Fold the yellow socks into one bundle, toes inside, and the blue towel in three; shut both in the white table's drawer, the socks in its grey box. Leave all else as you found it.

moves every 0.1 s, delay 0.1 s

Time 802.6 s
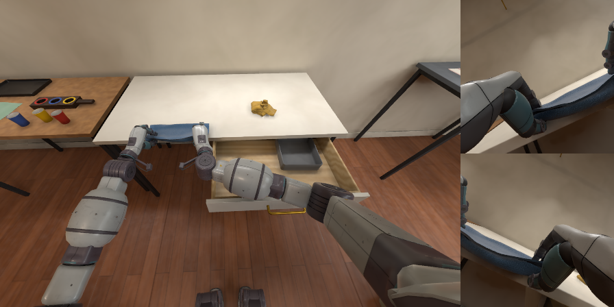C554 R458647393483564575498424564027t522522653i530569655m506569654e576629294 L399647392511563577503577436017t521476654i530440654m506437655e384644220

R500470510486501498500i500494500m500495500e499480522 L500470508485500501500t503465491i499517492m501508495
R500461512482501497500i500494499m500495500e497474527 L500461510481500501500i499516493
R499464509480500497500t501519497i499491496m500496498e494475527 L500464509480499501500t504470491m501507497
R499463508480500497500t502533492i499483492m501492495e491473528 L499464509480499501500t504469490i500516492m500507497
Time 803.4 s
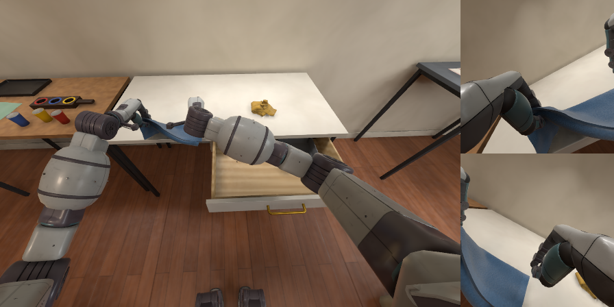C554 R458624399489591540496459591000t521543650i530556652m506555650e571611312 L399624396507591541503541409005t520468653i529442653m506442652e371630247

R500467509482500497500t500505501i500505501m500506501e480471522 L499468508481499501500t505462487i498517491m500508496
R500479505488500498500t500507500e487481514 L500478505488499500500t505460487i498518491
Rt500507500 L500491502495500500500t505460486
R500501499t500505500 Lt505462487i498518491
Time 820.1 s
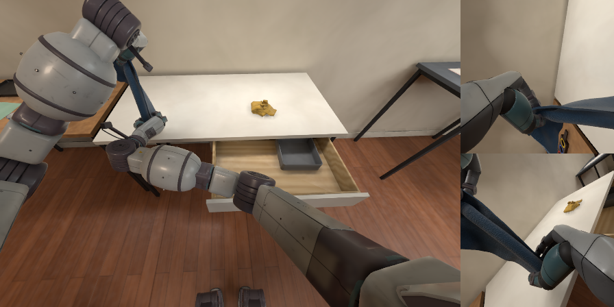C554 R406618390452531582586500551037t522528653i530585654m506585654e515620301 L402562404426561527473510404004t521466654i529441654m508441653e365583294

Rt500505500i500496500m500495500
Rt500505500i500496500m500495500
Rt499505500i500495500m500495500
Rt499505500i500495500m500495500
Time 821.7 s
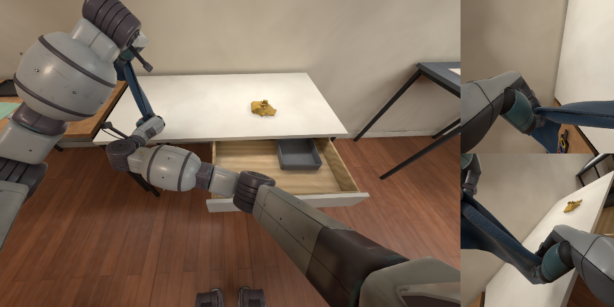C554 R406618390452530582586500551004t521541655i529565656m506566656e515620301 L402562404426561527473510404004t521466654i529441654m508441653e365583294

hold
Ri502473487m501485492
hold
hold
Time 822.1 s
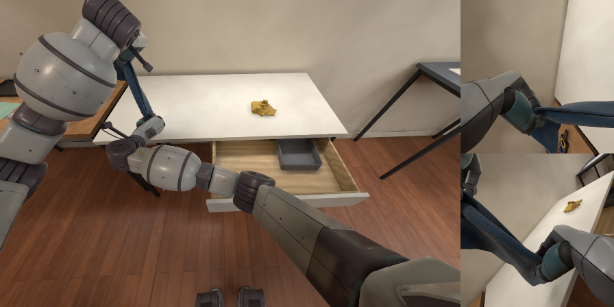C554 R406618390452530582586500551003t520542654i529566656m505566656e515620301 L402562404426561527473510404004t521466654i529441654m508441653e365583294

Rt506543481
hold
hold
hold
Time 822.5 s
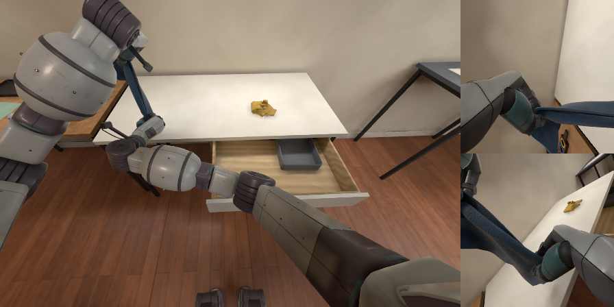C554 R406618390452530582586500551003t521543654i529566656m504566656e515620301 L402562404426561527473510404004t521466654i529441654m508441653e365583294

hold
hold
hold
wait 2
R501500500
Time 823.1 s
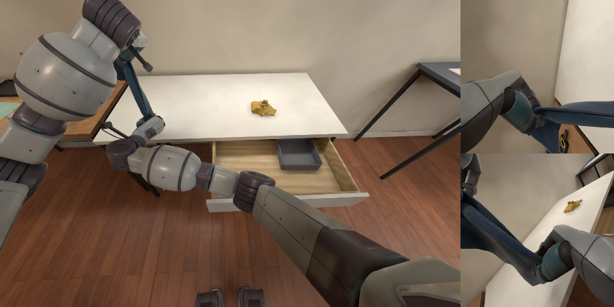C554 R406618390452530582586500551003t521543654i529566656m504566656e515620301 L402562404426561527473510404004t521466654i529441654m508441653e365583294

hold
hold
hold
hold
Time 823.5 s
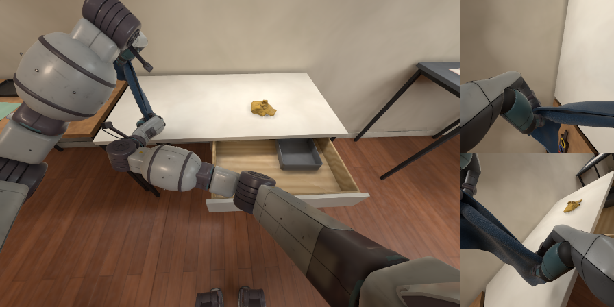C554 R407618390452530582586500551003t521543654i529566656m504566656e515620301 L402562404426561527473510404004t521466654i529441654m508441653e365583294

hold
R518496501498496494500e526492518 L503499497500499495500
R536493502496492488500e550493524 L506499494500498490500
R548492504494490485500e560496521 L509499493499498488500
R547493502494489485500e557496515 L510501493499498489500
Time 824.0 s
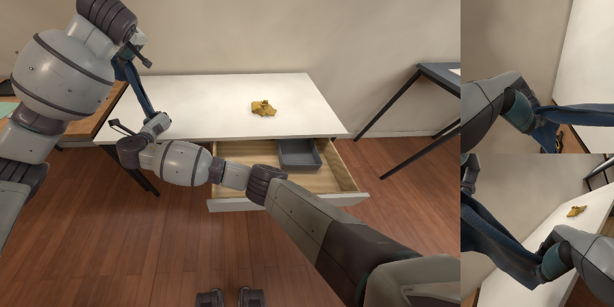C554 R416617390450539577582493557003t521543654i529565655m504566656e526618306 L404562403432568526475512404004t521466654i529441654m508441653e366584294

R545490502494489485500e557490516 L508502493500498489500
R543489502494489485500e555486515 L507504493499498488500
R542489502494489485500e552484514 L508507493499498488500
R542488503495489485500e550480513 L509508493499497488500
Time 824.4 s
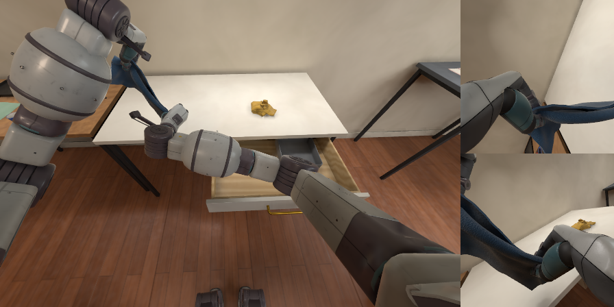C554 R434614390449556565570483569003t522542655i529565655m504565655e549615312 L408564400443579524480515403004t521466654i529441654m508442653e367587294

R542488503494489485500e548477512 L510510493499497488500
R541488503494489485500e546475510 L510511493499498488500
R539488502494489485500e544474509 L510513493500498488500
R538488502494489485500e542472508 L511515493500498488500
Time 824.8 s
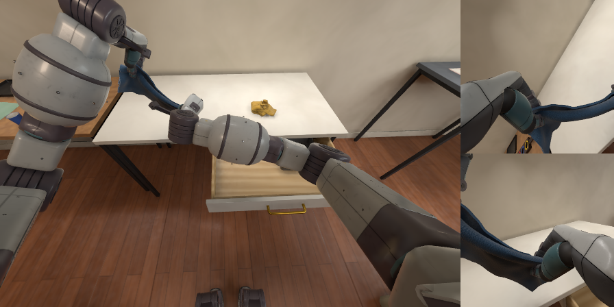C554 R451610390454572553554475581003t522542655i529565655m505565655e569606316 L413568397457588522486517402004t521466654i529441654m508442653e369592293

R537488502494490485500e539471507 L512517493499498489500
R536487502494490485500e537469505 L513517493499498489500
R535487502494489485500e534469504 L514519493499497488500
R534487502494489486500e532469503 L515521493499497488500
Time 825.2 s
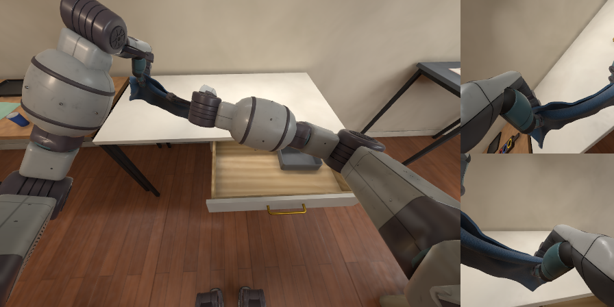C554 R467605390464584540536473589002t523542655i529565655m505564655e585594319 L419576394472594520492518402004t521466654i529441654m508441653e372599290

R532488502494489486500e529470502 L517523493499498488500
R531487502494489485500e525469502 L518523494500498488500
R530487502494490485500e522470502 L518524494500498488500
R529489502494490485500e520471501 L520526493499498488500
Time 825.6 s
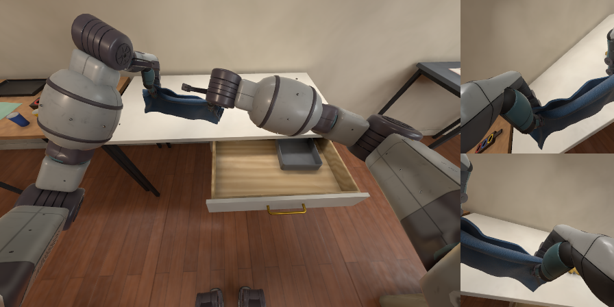C554 R481600390478593528516475596002t523542655i529565655m505564654e598582319 L426586391488598519498519402004t520466654i529441654m508441653e376608286

R527488502494489485500 L521526493499498488500
R525488502494490486500 L520524494500498489500
R516493500496494491500 L512517496
R506498500498498497500 L504506499500500498500
